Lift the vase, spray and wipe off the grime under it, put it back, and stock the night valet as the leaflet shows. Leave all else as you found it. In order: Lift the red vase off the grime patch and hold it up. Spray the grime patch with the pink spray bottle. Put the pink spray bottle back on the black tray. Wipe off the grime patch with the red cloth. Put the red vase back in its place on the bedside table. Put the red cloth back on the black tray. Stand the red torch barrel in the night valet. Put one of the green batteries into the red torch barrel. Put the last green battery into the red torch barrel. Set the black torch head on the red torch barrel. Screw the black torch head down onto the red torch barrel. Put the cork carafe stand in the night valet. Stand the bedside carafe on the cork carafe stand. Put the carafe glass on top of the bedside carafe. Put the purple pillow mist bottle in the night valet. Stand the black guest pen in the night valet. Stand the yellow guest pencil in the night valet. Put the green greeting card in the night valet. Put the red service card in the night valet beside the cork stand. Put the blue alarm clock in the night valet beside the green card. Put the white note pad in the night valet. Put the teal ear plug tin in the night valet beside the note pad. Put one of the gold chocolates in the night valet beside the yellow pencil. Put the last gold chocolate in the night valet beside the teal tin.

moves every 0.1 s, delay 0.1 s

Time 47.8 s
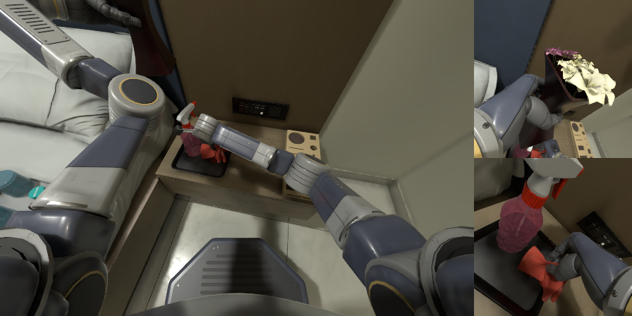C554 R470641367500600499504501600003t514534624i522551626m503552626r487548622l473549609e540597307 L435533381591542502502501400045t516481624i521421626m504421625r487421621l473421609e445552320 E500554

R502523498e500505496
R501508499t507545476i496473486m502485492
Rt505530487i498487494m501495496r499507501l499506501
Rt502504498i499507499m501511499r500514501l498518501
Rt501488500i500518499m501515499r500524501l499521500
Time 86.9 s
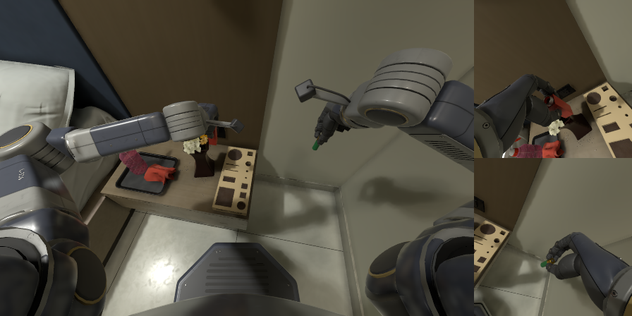C554 R547580326500600500531500595005t515537624i524557625m507558625r490543556l478542551e611553283 L475602355496598522490521403021t515473624i524437625m507437625r490457556l478458551e397566305 E500554

L537522529502502501500e537508519
L537522528503502501500e538510516
L537522529503502501500e540509514
L536522529502502501500e541507512
L536522528502502501500
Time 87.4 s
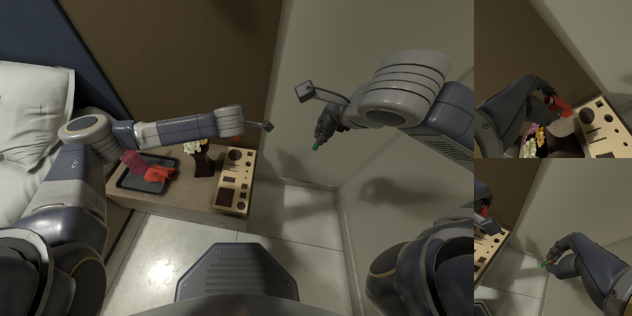C554 R547580326500600500531500595005t515537624i524557625m507558625r490543556l478542551e611553282 L496615371494597525486524404021t515473624i524437626m507437625r490457556l478458551e417570315 E500554

L534524527503502501500
L529528523502502501500
L518531514
L507533505e514514497
L501533501e507513496
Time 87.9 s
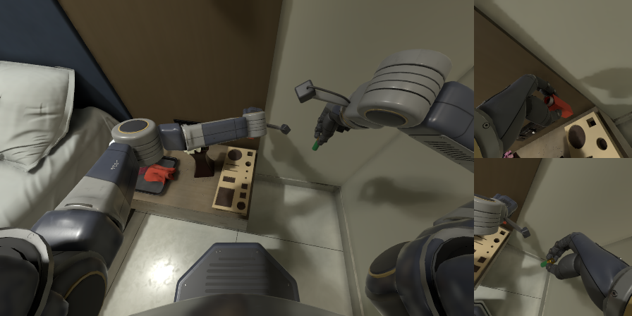C554 R547580326500600500531500595005t515537624i524557625m507558625r490543556l478542551e611553282 L512630384492596527482526405021t515473624i524437626m507437625r490457556l478458551e437576317 E500554

L500533500e507515495
L499534500e509516495
L499534500e509516494
L499534499e510515494
L499531499
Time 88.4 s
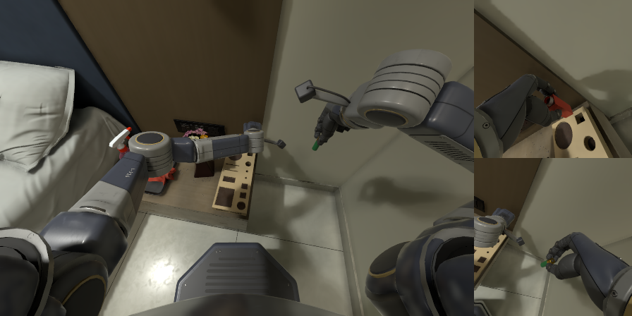C554 R547580326500600500531500595005t515537624i524557625m507558625r490543556l478542551e611553282 L513649385493596528482526405021t515473624i524437625m507437625r490457556l478458551e442584315 E500554

L499520499
L499508499
hold
hold
hold
hold
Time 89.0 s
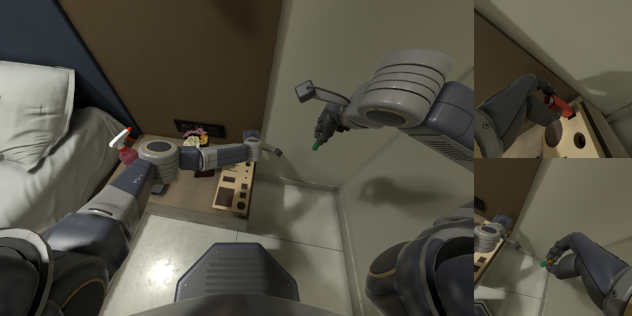C554 R547580326500600500531500595005t515537624i524557625m507558625r490543556l478542551e611553282 L512659385493596528482526405021t515473624i524437625m507437625r490457556l478458551e444589313 E500554

hold
L499502500501500500500
L499506500
L499506499
L500503498
L501501497
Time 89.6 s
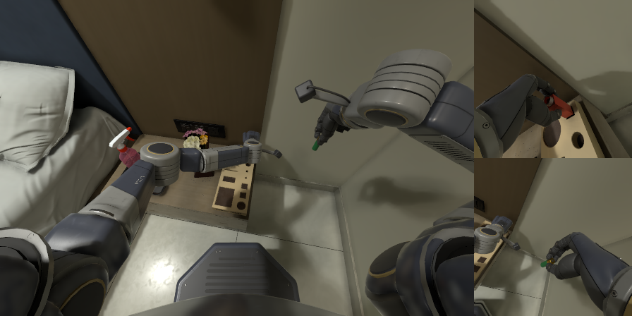C554 R547580326500600500531500595005t515537624i524557625m507558625r490543556l478542551e611553282 L512661385493596529482527405021t515473624i524437625m507437625r490457556l478458551e445590312 E500554

L501500496
L499500499497500498500
L497501504493500496500
L494501507491500494500t501480494m499508498
L494501507491500493500
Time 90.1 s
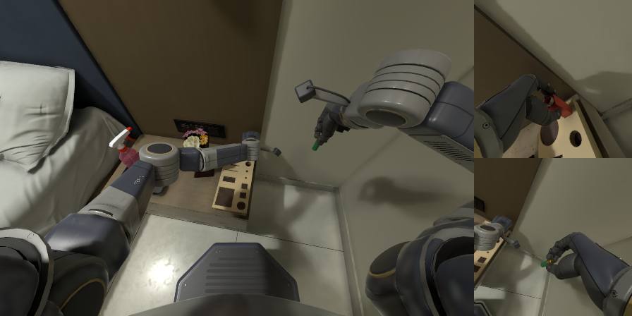C554 R547580326500600500531500595005t515537624i524557625m507558625r490543556l478542551e611553282 L512662385497598522483521404021t515473624i524437625m506437625r490457556l478458551e445590312 E500554

L496500505494500495500
hold
hold
L499499499
Rt502513495m499492496 L499500499
L499505499
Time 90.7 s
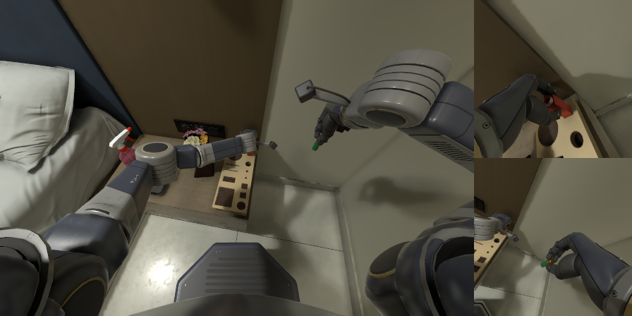C554 R547580326500600500531500595005t515537624i524557625m507558625r490543556l478542551e611553282 L511662387502599515484515402021t515473624i523437626m506436626r490457556l478458551e443589312 E500554

L499509499
L499511500
L500511500
L500507499
L500504499t501485496i499508497m500507497
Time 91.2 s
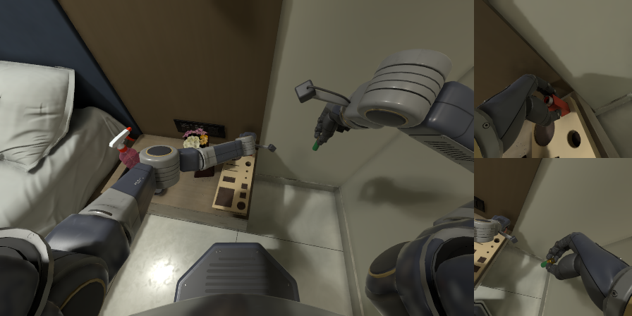C554 R547580326500600500531500595005t516537624i524557625m506558625r490543556l478542551e611553282 L511668387502599515484515402021t515473624i523437626m506436626r490457556l478458551e445592311 E500554

Lt500495499i500503499m500502499
Lt500501500i500499500m500499500
Lt500502500i500498500m500498500
Lt500503500i500496500m500497500
Lt500504500i500496500m500496500
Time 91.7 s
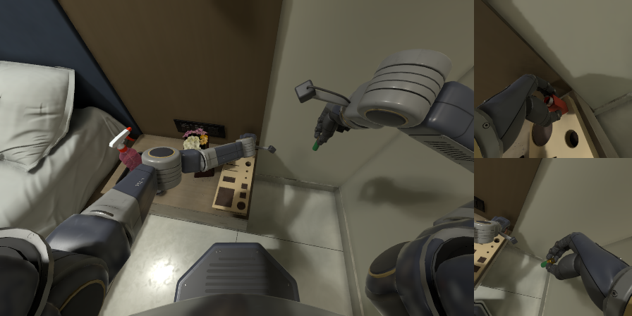C554 R547580326500600500531500595005t516537624i524557625m506558625r490543556l478542551e611553282 L511669387502599515484515402025t515475624i524436626m506435626r490457556l478458551e446592311 E500554

Lt500505500i500493500m500493500r500502504l500502504
Lt500502500i500495500m500495500r500501504l500501503
Lr500502507l501502506
Rt500513495m500494497
L499496499r500500504l500500503
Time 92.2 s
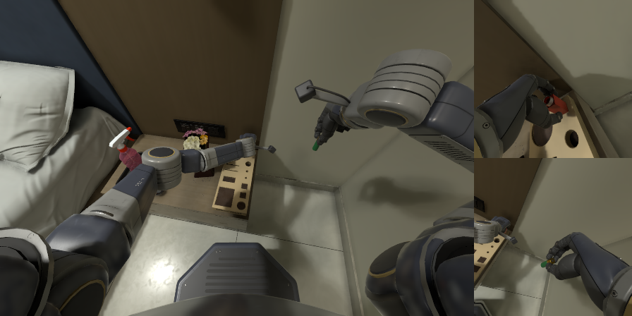C554 R547580326500600500531500595005t516537624i524557625m506558625r490543556l478542551e611553282 L511669387502599515484515402036t514479624i524428625m506428626r490459560l478460555e446592311 E500554

L499478499r500500502l500500502e491489506
L498459498r500500502l500500502e482481510
L490454492499499500500e472482508
L482458484r500500502e465486504
L475463479498499500500e461488500
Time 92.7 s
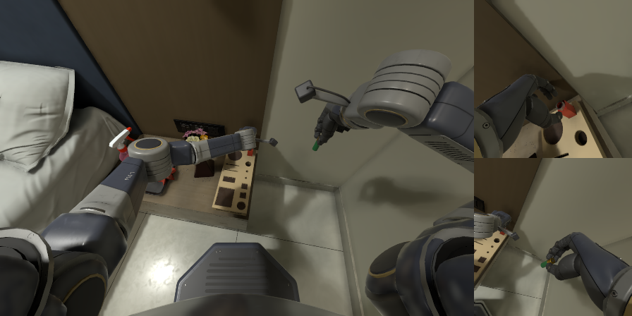C554 R547580326500600500531500595005t515537624i524557625m506558625r490543556l478542551e611554282 L509655385502599515485515402036t515479624i524428625m506428626r490459565l479461559e437586314 E500554

L471467475e460489497
L470469474498500500500
L470470474497499500500
L470469474
R498501501 L470469474498499501500e466485490
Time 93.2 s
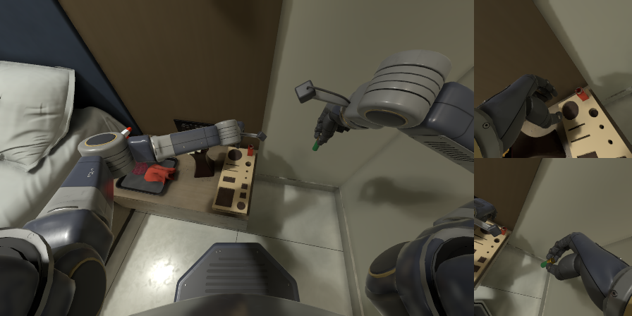C554 R547580326500600500531500595005t515537624i524557625m506558625r490543556l478542551e611554282 L494636372502599512486512402036t515479624i524428625m506428626r490459566l479461559e416580312 E500554

R490513513501500498500e495485506 L470469474497499501500e468483489
R482525525502500497500e489472514 L470469474e469485487
R479530530502501497500e482483524 L470469475497499500500e470485485
R478531531502501497500e478500530 L470469475e471485482
R478531531502501497500e475508531 L470469474498499500500e472483480
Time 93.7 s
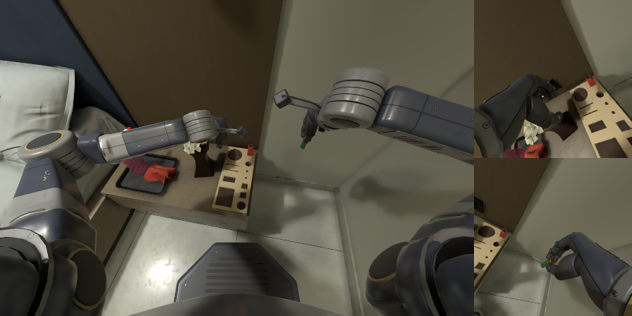C554 R541590335503600502532497595005t515537624i524557625m506558625r490543556l478542551e607546289 L478619358501600509488509401036t515479624i524428625m506428626r490459566l479461559e398572305 E500554

R479531530503501497500e473511530 L470469474498499500500
R479531530503500497500e473513527 L471469474497499500500
R478531531503500497500e471516526 L471468474
R478531531503500497500e470522524 L470468474498500500500
R479531531502501497500e470522521 L470469475497499500500
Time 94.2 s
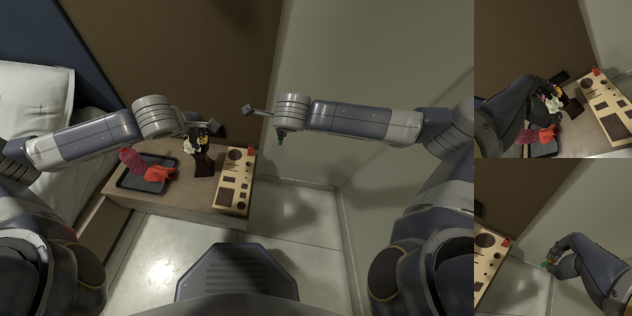C554 R530607353509599505532492594005t515537624i524557625m506558625r490543556l478542551e592553304 L461602343501600505489506401036t515479624i524428625m506428626r490459566l479461559e382563292 E500554

R479531531502501497500 L471469475
R479531531503500497500 L471468475498499500500
R479531530503500497500 L471468474498499500500
R479531530503501497500 L473470476498499500500
R479532530503501497500e461516511 L484481485498500500500
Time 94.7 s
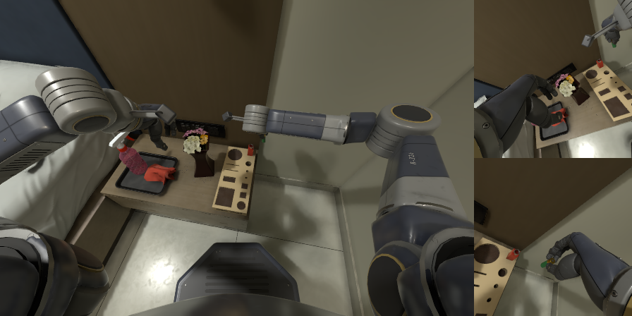C554 R519624370516598508532487594005t515537624i524557625m506558625r490543556l478542551e575563314 L445585329500600502491502400036t515479624i524428625m506428626r490459566l479461559e372557274 E500554

R479532530502500497500e461514508 L495493495
R484532524502500498500e467516504
R490531516502500499500
R495520508t500512496i499493497
R498508502501500500500
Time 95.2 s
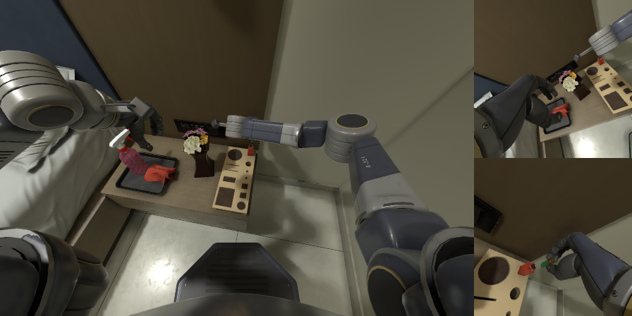C554 R509643384520597511533483593005t515537624i524557625m506558625r490543556l478542551e557572318 L440581326500600500491500400036t515479624i524428625m506428626r490459566l479461559e370556269 E500554

hold
hold
R501499499
hold
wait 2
R502506499
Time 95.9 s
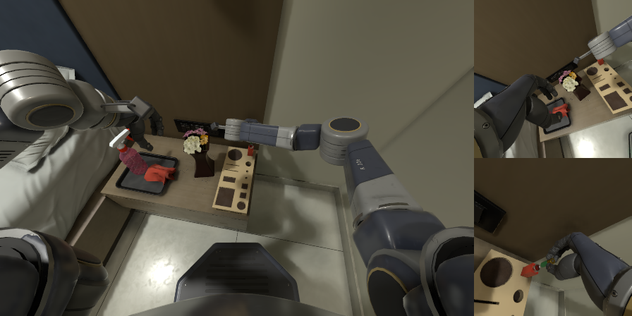C554 R509645385521597512532482593005t515537624i524556625m506558625r490543556l478542551e555574318 L440580326500600500491500400036t515479624i524428625m506428626r490459566l479461559e370556269 E500554

R503512499
R502512499
R501508499
R501505499
R500502499
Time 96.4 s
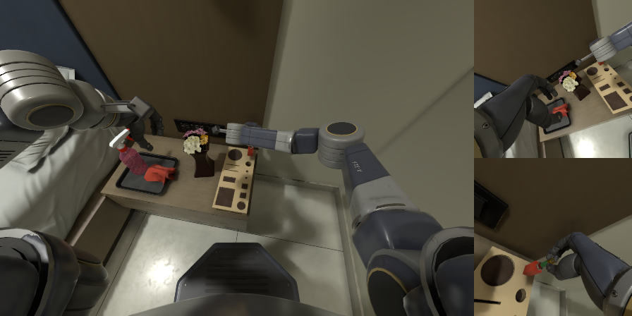C554 R509650385521597511533482593005t515537624i524556625m506558625r490543556l478542551e555577317 L440580326500600500491500400036t515479624i524428625m506428626r490459566l479461559e370556269 E500554

R499500499
R498500498500500501500
R501500499498500505500
R504500501496500509500
R508501503494500512500e518498498
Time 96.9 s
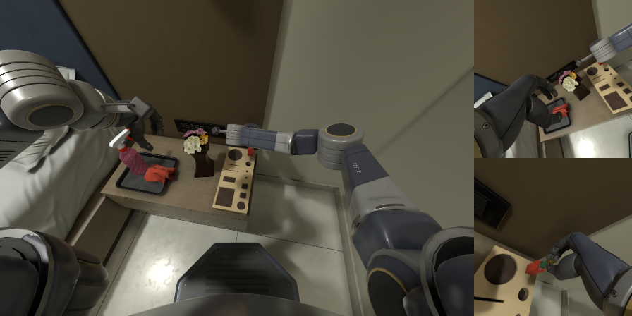C554 R509651385518598510533484593005t515537624i524556625m506558625r490543556l478542551e556577317 L440580326500600500491500400036t515479624i524428625m506428626r490459566l479461559e370556269 E500554

R509502503494500513500
R506500502497500508500
R502499500499500503500
hold
hold
